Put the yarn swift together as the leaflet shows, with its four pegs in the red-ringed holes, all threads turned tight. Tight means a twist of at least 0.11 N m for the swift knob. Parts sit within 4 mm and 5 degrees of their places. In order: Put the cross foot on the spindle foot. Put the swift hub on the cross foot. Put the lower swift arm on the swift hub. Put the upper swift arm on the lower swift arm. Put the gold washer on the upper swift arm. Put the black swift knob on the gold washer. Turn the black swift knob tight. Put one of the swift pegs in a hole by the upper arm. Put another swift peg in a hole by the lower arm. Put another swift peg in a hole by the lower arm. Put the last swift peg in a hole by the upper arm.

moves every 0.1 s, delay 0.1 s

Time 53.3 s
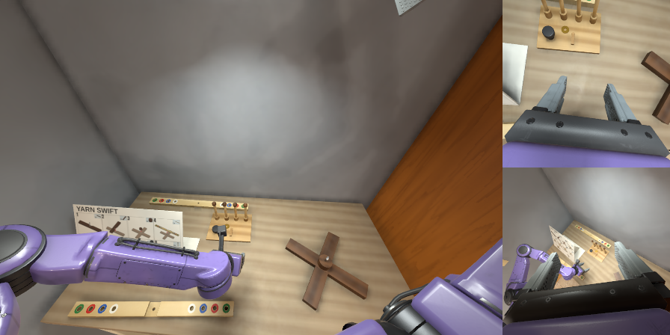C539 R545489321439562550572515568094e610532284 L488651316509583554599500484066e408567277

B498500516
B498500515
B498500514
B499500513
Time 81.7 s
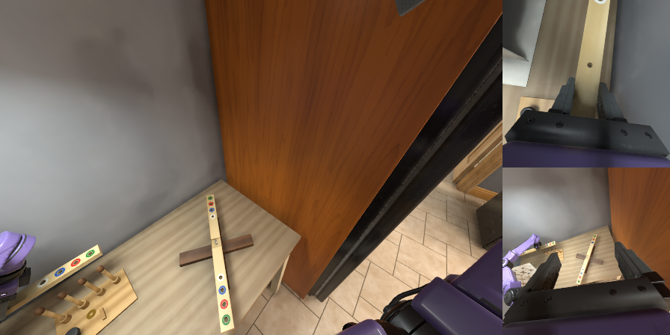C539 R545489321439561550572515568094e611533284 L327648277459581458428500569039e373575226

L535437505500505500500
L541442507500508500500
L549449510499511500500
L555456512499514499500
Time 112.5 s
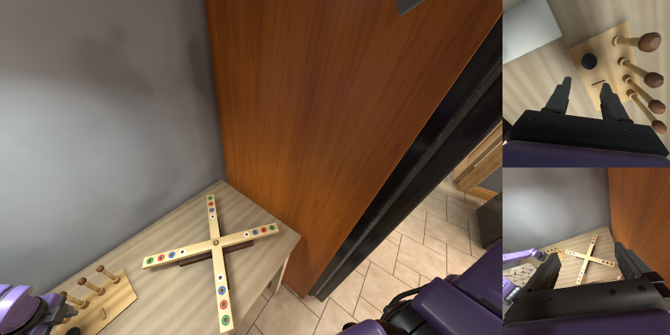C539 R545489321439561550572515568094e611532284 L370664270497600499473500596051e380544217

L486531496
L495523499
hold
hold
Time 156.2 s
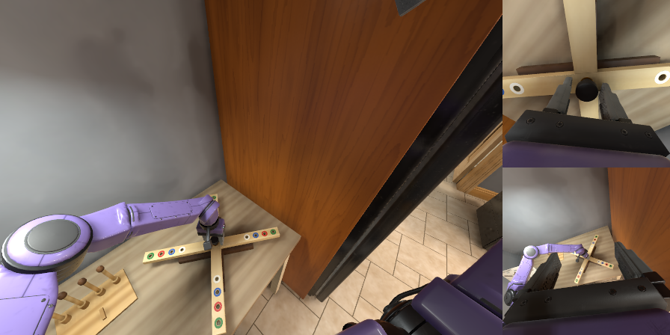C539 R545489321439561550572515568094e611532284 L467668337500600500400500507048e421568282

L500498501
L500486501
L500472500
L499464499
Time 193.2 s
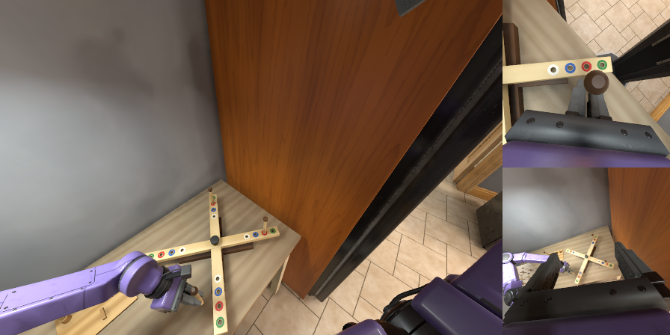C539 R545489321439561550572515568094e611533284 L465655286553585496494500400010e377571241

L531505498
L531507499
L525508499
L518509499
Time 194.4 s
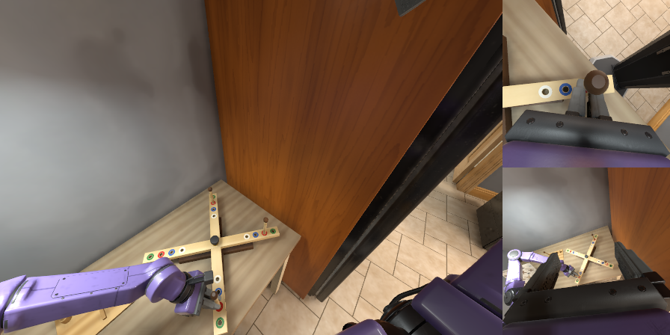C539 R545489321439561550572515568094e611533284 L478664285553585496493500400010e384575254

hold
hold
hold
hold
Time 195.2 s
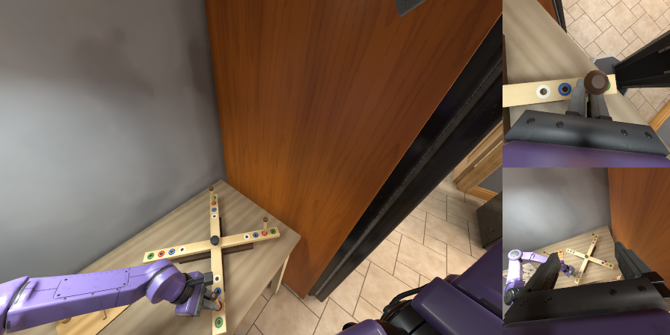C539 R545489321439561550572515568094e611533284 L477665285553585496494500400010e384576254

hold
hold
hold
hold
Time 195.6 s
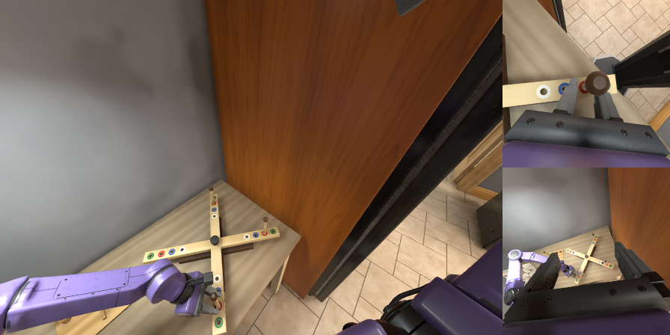C539 R545489321439561550572515568094e611533284 L477665285553585496494500400031e384576254

L492494500
L480486501
L469473502
L463461502
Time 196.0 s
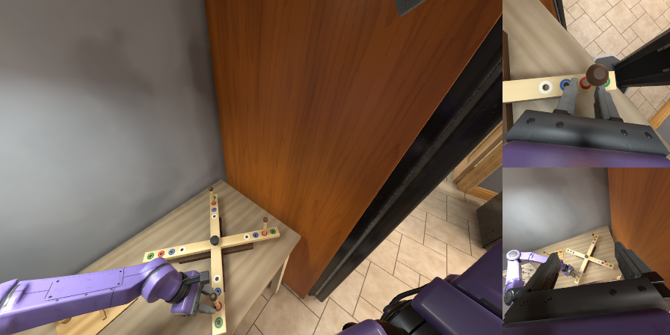C539 R545489321439561550572515568094e610533284 L474663285553585496494500400031e382575252

L461457504500495500500
L461461505500489500500
L464475507500483500500
L467488508500479499500
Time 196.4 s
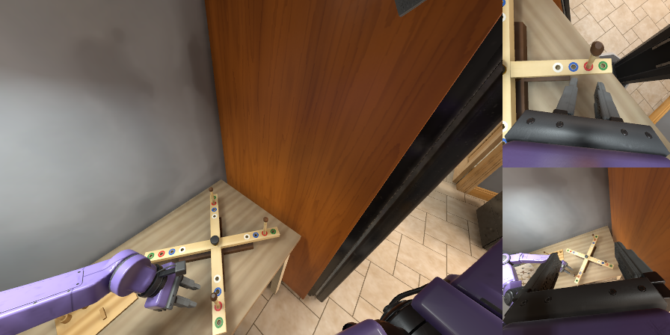C539 R545489321439561550572515568094e611533284 L461650287553585501501500400031e376570237

L470498508499477499500
L471502508499476500500
L472503508500475500500
L472504508500475500500
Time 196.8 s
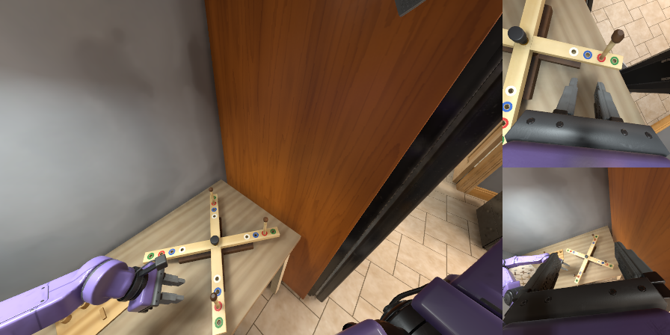C539 R545489321439561550572515568094e611533284 L451648289552584514526500404031e373571223

L472503508500475500500
L471504508500475500500
L471503508500476500500
L472504507500476500500
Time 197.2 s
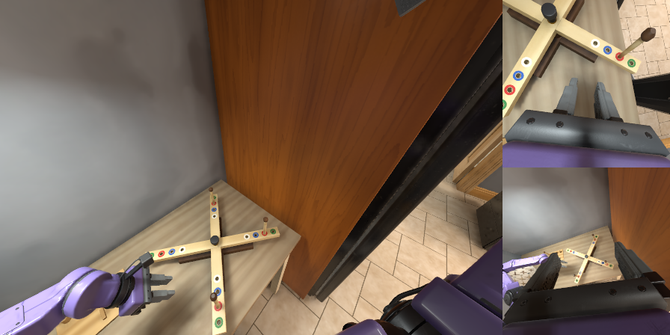C539 R545489321439561550572515568094e611533284 L442650292546584528553500415031e372574213

L471504507500476500500
L471504507500475500500
L470503506500475500500
L471503506500475501500
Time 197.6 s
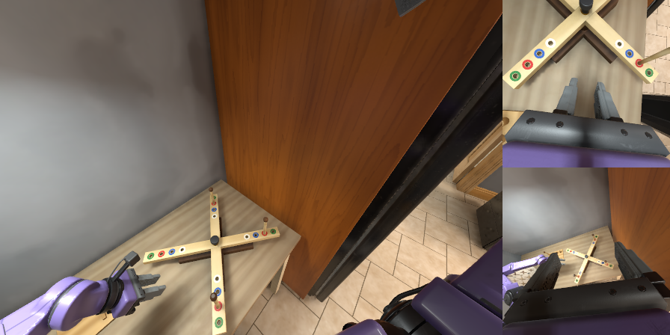C539 R545489321439561550572515568094e611533284 L432651294537584540574499433031e372577204

L470503505500475501500
L470504504500475501500
L470504503500475500500
L471504501501476500500
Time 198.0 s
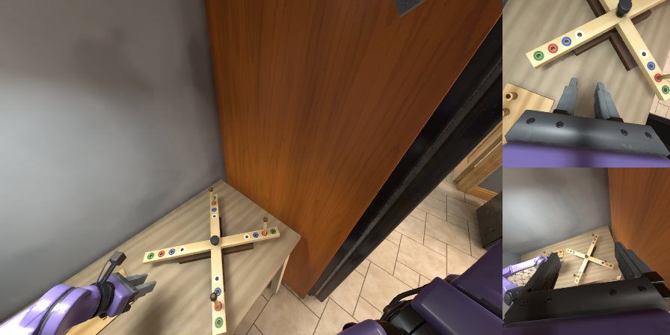C539 R545489321439561550572515568094e611533284 L422652296524584548590500456031e374579198

L478502501501481500500
L487501500
hold
hold
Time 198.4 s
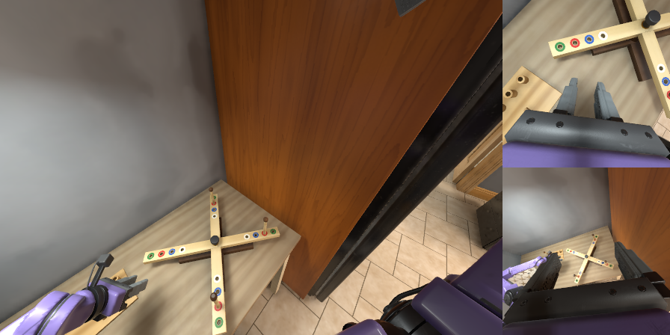C539 R545489321439561550572515568094e611533284 L416653296514584553597500474031e375581194

hold
L490501500500492500500
L481502499500484500500
L473503497500478500500
L471503496500476500500
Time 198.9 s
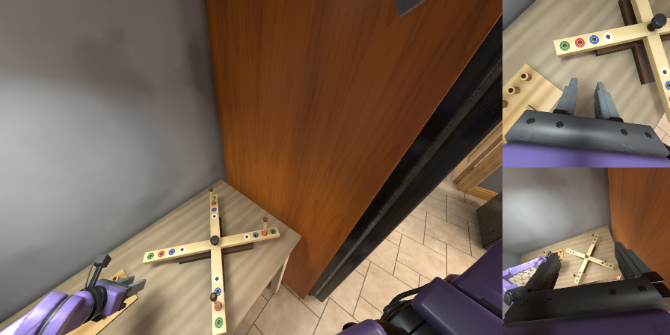C539 R545489321439561550572515568094e611533284 L413653296510584554598500482031e375581193

L471504495500476500500
L471504495500475501500
L471504494500475501500
L471503492500475501500
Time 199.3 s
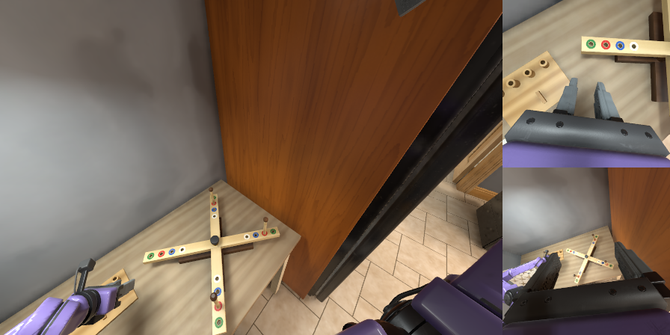C539 R545489321439561550572515568094e611533284 L404654295496584555600499509031e376582190

L471503491500476500500
L472503490500476500503
L472503489500475500500
L472503488500475501500
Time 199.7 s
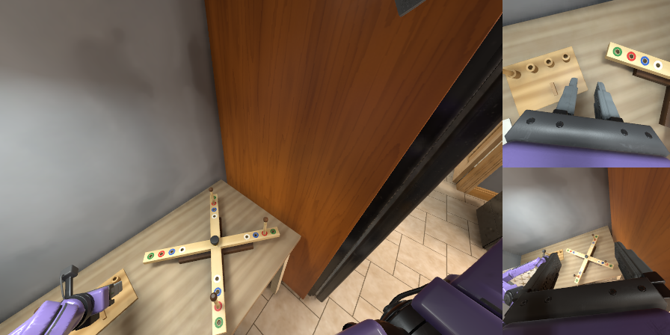C539 R545489321439561550572515568094e611533284 L394655292481584552593499536035e377583189

L472503487500475501500
L472504487500475501500
L472504487500475501500
L472504487500476501500
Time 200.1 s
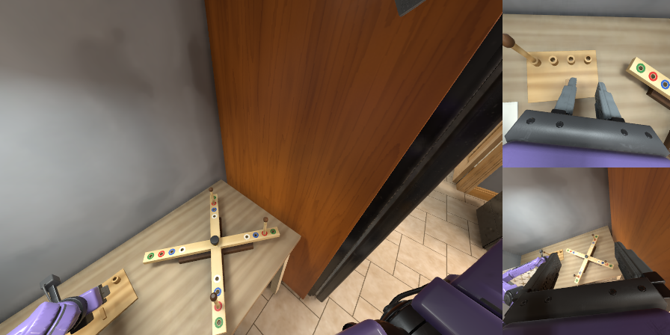C539 R545489321439561550572515568094e611533284 L385656288467583544580500561034e377584188

L473503487500476500500
L473503486500476500500
L473503486500475500500
L474503486499475501500
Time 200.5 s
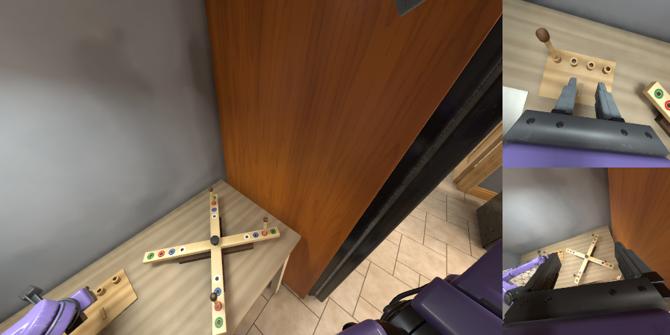C539 R545489321439561550572515568094e611533284 L376658283456583534560499580034e376583190

L474504487499475501500
L474505487499476501500
L473511489500479500500
L474518491500482500500
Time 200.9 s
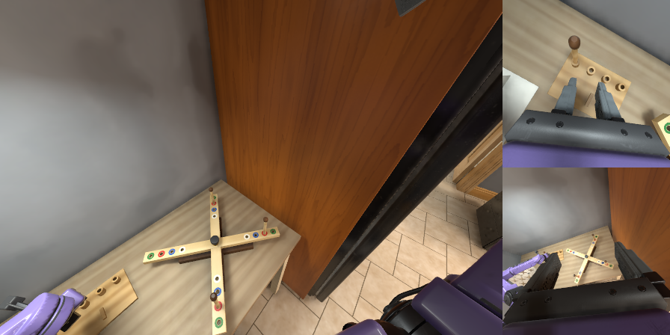C539 R545489321439561550572515568094e611533284 L367659279448583520535500594034e375582193

L477525495500488500500
L481528498
L488521500
hold
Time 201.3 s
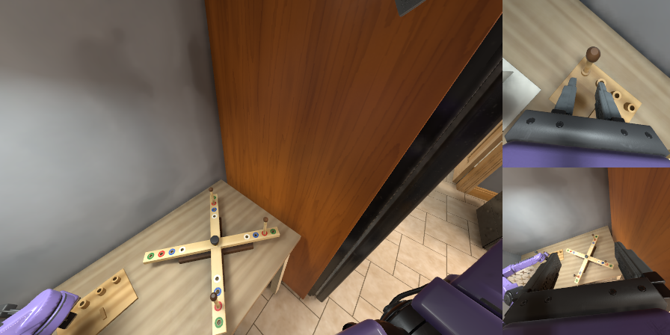C539 R545489321439561550572515568094e611533284 L359666277445583511519500598034e373579199

hold
L500500500
L500500500
hold
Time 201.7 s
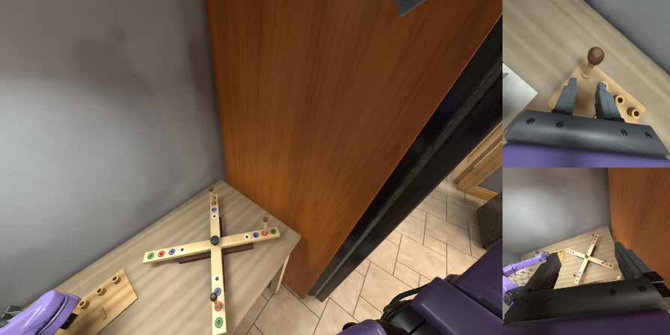C539 R545489321439561550572515568094e611533284 L358669277445583511519500598034e373579201

L497505501
L491512503
L486517504
L483518504
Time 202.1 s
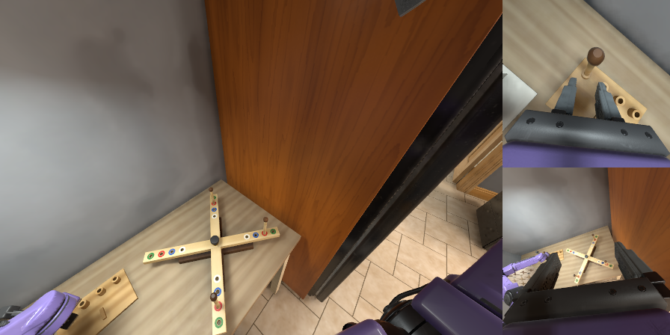C539 R545489321439561550572515568094e611533284 L357670277445583511519500598034e373578203

L483515504
L483511504
L486507503
L491504502
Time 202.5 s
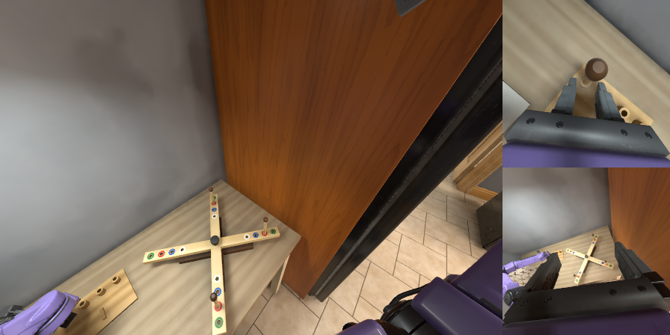C539 R545489321439561550572515568094e611533284 L351676279445583511519500598034e372577208

hold
hold
L500500500500500500466
hold
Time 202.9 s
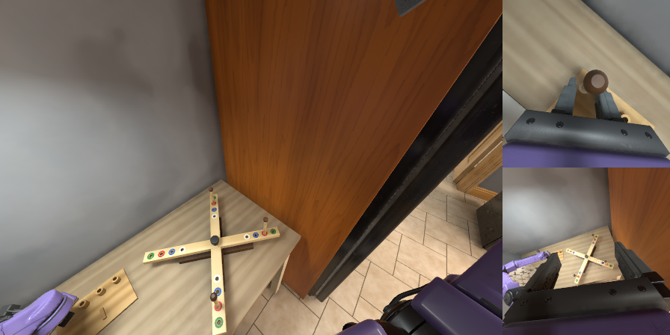C539 R545489321439561550572515568094e611533284 L349677279445583511519500598034e372577209

hold
hold
L500493500
L500481500
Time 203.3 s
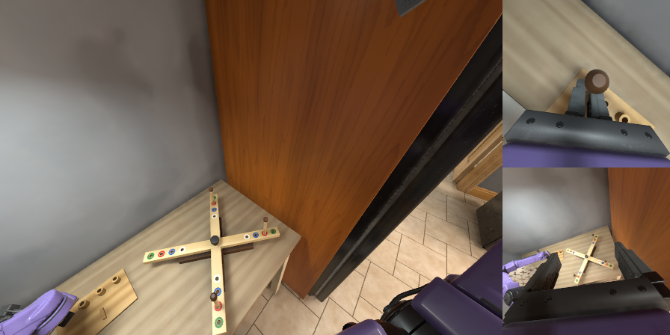C539 R545489321439561550572515568094e611533284 L349677279445583511519500598011e372577209

L500472500
L500468500
L500475499
L500484500
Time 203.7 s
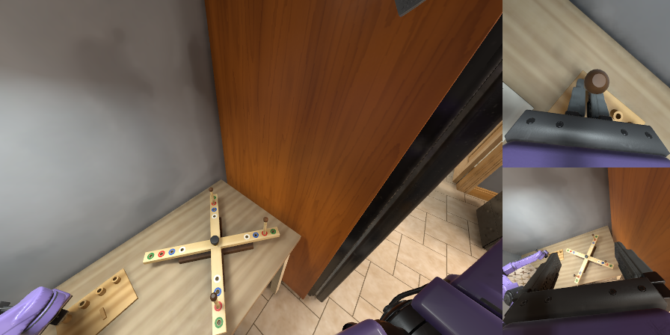C539 R545489321439561550572515568094e611533284 L349668279445583511519500598011e373578203

hold
hold
hold
hold
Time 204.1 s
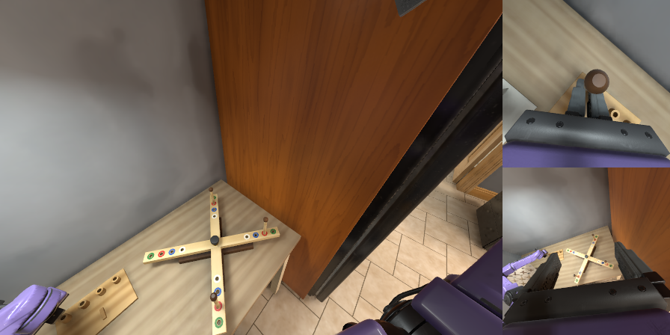C539 R545489321439561550572515568094e611533284 L349665279445583511519500598011e373579200

L513499509500504500500
L527498520500508500500
L544496532500513500500e495490529
L554494538500516500500e495489535
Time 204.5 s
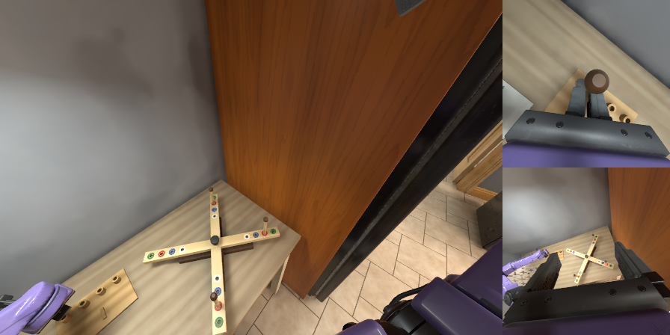C539 R545489321439561550572515568094e611533284 L354665283446583514524500597011e373578203

L558490538500520500500
L558488534500522499500
L554486529500524499500
L551486524501525499500
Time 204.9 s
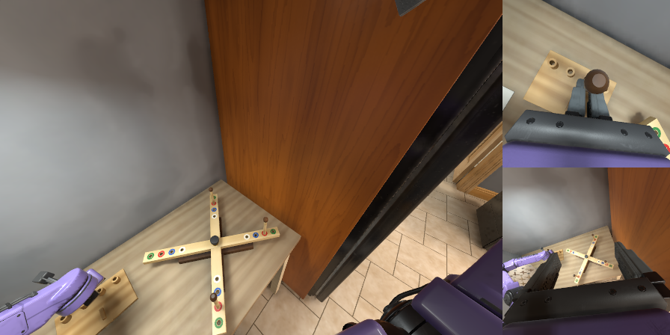C539 R545489321439561550572515568094e611532283 L372662295450583525545500589011e372574213

L548487521501525500500
L546489519501525500500
L546491519500525500500
L546493519500525499500
